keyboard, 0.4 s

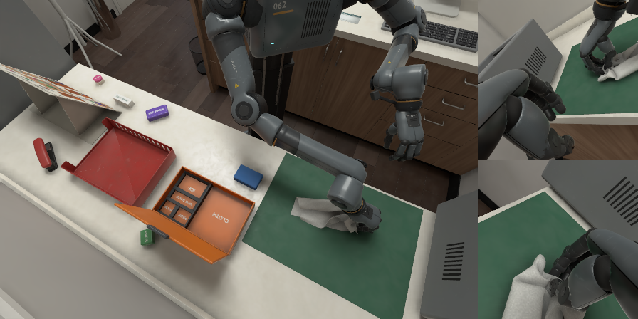R 351 783 167, 1 100 -1, 93 -1 -37, 0, tips 18 45 120, 25 60 124, 6 61 124, -13 56 121. L 459 672 357, 1 98 -18, -12 18 98, 32, tips 17 -23 123, 26 -71 125, 6 -71 124, -15 -71 121. Base. Camera 800, -5 89 45, 100 5 0

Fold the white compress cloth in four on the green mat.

R> a10 r25 w5 index 0 -1 -1
